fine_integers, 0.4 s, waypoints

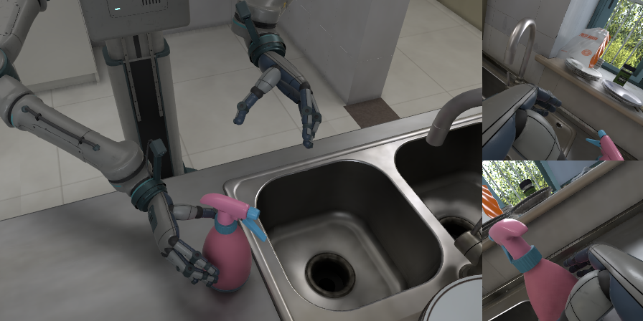R 760 -11 88, 45 83 -34, 88 -47 0, 93, tips 15 -10 122, 21 104 119, 4 105 123, -13 105 120, -28 101 99. L 685 111 251, 64 -61 -46, -69 -72 -1, 93, tips 15 10 122, 21 -104 119, 4 -105 123, -13 -106 119, -28 -102 98. Camera 1151 -126 713, -65 25 -72, 35 94 1
75979,-1092,8844,-18707,-11184,-13135,9310,1526,-998,12214,2148,10390,11889,408,10504,12297,-1280,10529,11976,-2794,10120,9856,68506,11108,25133,22236,-9038,13539,9310,1520,964,12190,2098,-10380,11872,357,-10524,12259,-1271,-10596,11949,-2800,-10176,9824

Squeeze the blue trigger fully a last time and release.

71918,-8806,12672,-18695,-11182,-13119,9310,1525,-1009,12213,2141,10473,11864,411,10493,12297,-1272,10529,11980,-2789,10048,9852,68551,11005,25204,22225,-9045,13519,9310,1517,1016,12181,2093,-10404,11855,355,-10511,12261,-1264,-10525,11994,-2805,-10171,9785
